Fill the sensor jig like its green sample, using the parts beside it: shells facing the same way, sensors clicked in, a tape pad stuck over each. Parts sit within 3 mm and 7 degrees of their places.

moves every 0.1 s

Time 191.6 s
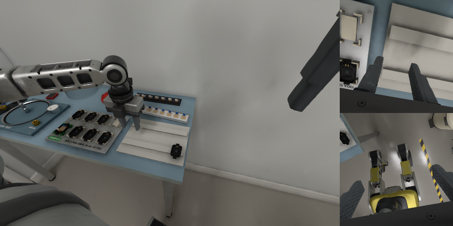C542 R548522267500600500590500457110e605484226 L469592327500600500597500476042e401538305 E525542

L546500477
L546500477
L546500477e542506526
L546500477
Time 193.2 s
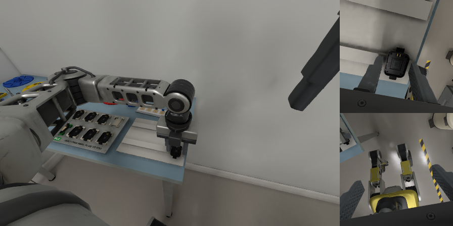C542 R548522267500600500590500457110e605484226 L508598308500600500597500476042e437547324 E525542

L500501500
hold
L500500500500500500488
hold
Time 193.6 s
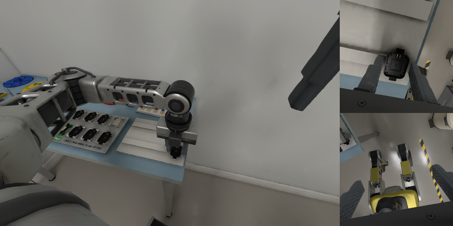C542 R548522267500600500590500457110e605484226 L508599308500600500597500476038e437548324 E525542

hold
hold
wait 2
L500491500
L498482501
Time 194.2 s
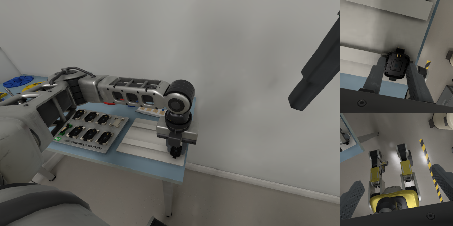C542 R548522267500600500590500457110e605484226 L508597308500600500597500476034e437547324 E525542

L486483508
L473489516
L464495521e458490488
L459499522e455490483
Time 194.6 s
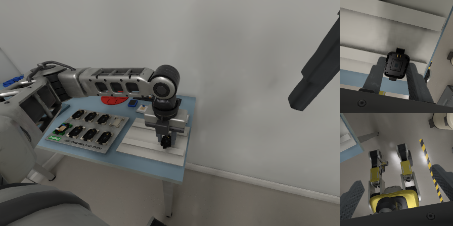C542 R548522267500600500590500457110e605484226 L497592314500600500597500476034e426543321 E525542

L458500523500500500500
L458500524
L457500525
L457500524
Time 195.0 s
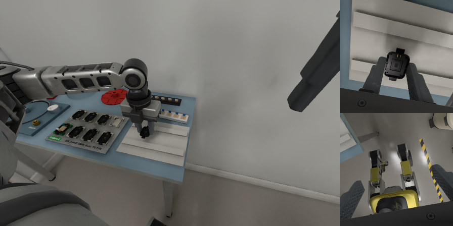C542 R548522267500600500590500457110e605484226 L478592325501600500597499476034e407540311 E525542

L458500524
L458500524
L458500524
L459501523
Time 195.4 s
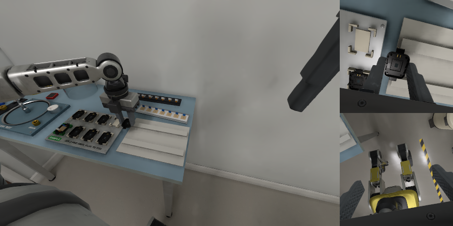C542 R548522267500600500590500457110e605484226 L460592335501600500597499476034e396537301 E525542

L465506520
L473510515
L485508508
hold
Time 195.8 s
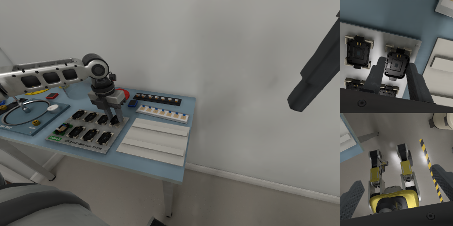C542 R548522267500600500590500457110e605484226 L448595342500600500597500476034e392536296 E525542

hold
L501500500
hold
hold
L500504500
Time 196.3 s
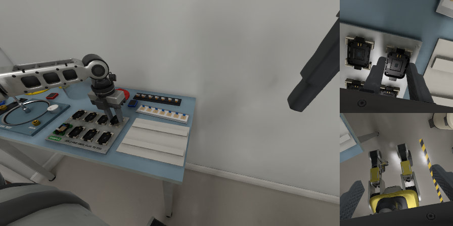C542 R548522267500600500590500457110e605484226 L448595342500600500597500476034e392536296 E525542

L500509500
L500509500
L500505500500500500510
L500502500500500500508
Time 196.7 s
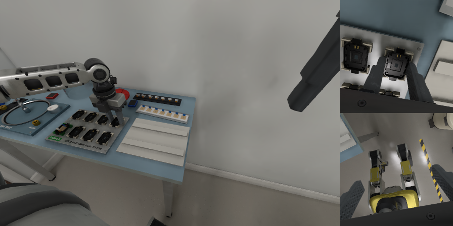C542 R548522267500600500590500457110e605484226 L448598342500600500597500476036e392536296 E525542

hold
hold
hold
hold
L500491500
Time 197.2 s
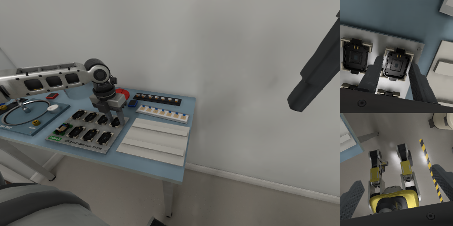C542 R548522267500600500590500457110e605484226 L448598342500600500597500476042e392536296 E525542

L502483501500502500473
L514482508500510500500
L528485516500520500500
L538490522500527500500e530504533
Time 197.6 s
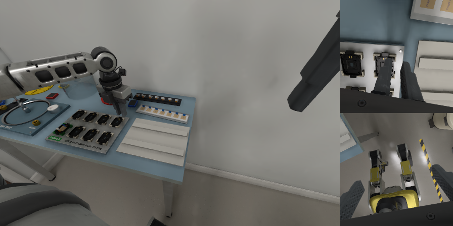C542 R548522267500600500590500457110e605484226 L456591347500600500590500456015e397537301 E525542

L543495524500530500500
L544497525500532500500
L544500524500532500500
L544500525501532500500
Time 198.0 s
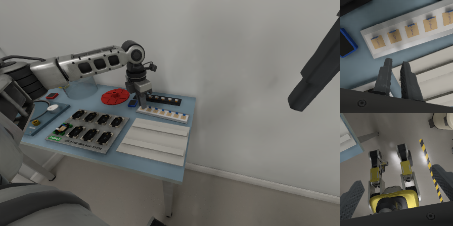C542 R548522267500600500590500457110e605484226 L476590358500600499559499419015e414539316 E525542

L545500525501532500500
L545500525500532500500
L544500525501532500500
L544500525501532499500e551496512
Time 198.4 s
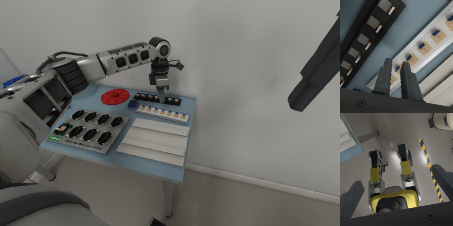C542 R548522267500600500590500457110e605484226 L493590367500600499519499402015e436540324 E525542

L542502524500531499500e553495508
L536506521501526500500e549496504
L528510516501520500500
L515507510501511499500
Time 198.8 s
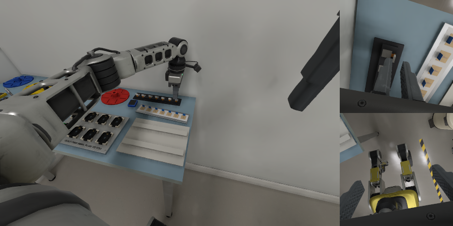C542 R548522267500600500590500457110e605484226 L510592376500600499478499403015e458538326 E525542

L504503504501504499500
hold
hold
L500509500
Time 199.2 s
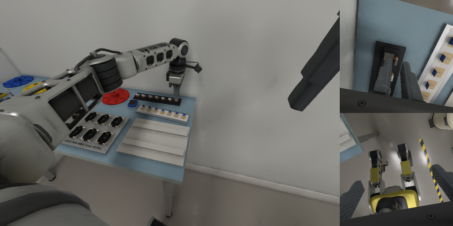C542 R548522267500600500590500457110e605484226 L510593377500600500476500403015e459538326 E525542

L499516500
L499512500500501501500
L499505500
L500501500500500500500
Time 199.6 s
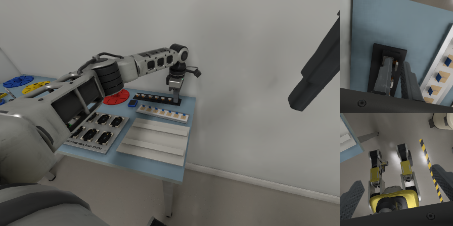C542 R548522267500600500590500457110e605484226 L510597377499600500475500403015e459541326 E525542

hold
L500500500500500500485
hold
hold
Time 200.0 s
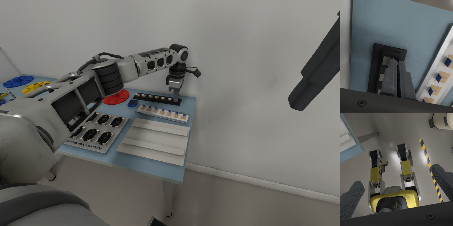C542 R548522267500600500590500457110e605484226 L510598377500600500475500403002e459541326 E525542

hold
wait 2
L500490500
L498482499
L486482492
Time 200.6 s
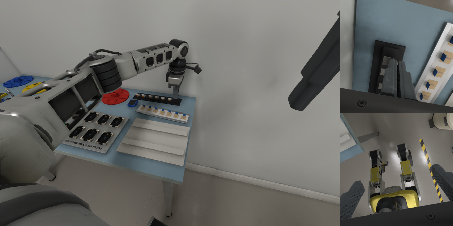C542 R548522267500600500590500457110e605484226 L509593376500600500475500403002e458539326 E525542

L472487483
L461493477
L456498473
L455500472e445500487
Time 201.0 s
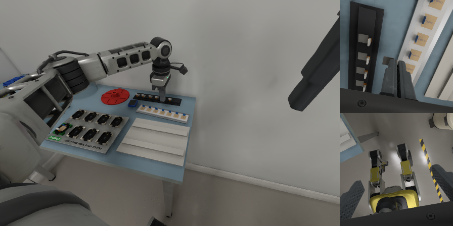C542 R548522267500600500590500457110e605484226 L492590366500600501475501403002e436539325 E525542

L455501472e448498483
L455501472499499500500e450497479
L455501472
L455501472
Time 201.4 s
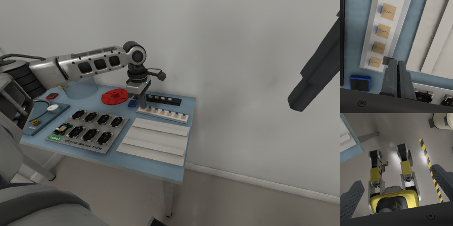C542 R548522267500600500590500457110e605484226 L472590354500600500476500403002e414538316 E525542

L455500473
L455501473
L456503473
L463507477
